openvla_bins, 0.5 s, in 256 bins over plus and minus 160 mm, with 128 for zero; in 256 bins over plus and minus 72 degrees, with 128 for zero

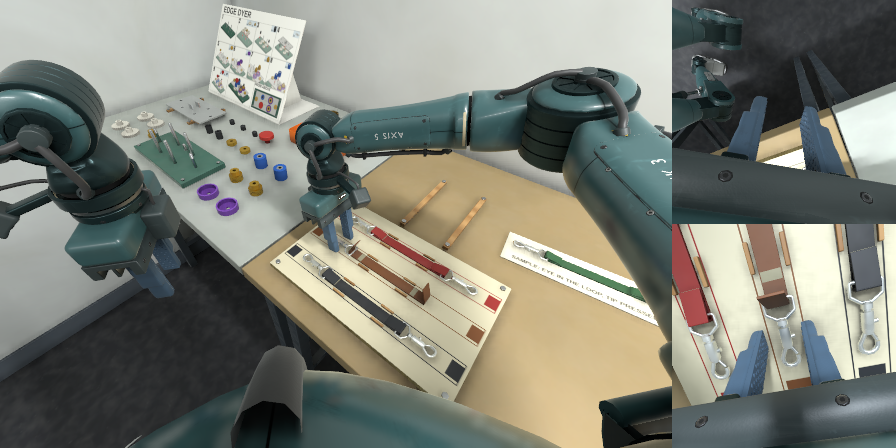R 9 29 560, 16 78 61, -67 54 -52, 32. L -216 64 365, 0 70 71, -19 -70 69, 32. Base. Camera 445, 0 -70 -71

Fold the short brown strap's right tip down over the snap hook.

151 106 107 141 117 138 75 128 128 128 128 128 128 75 128 128 128
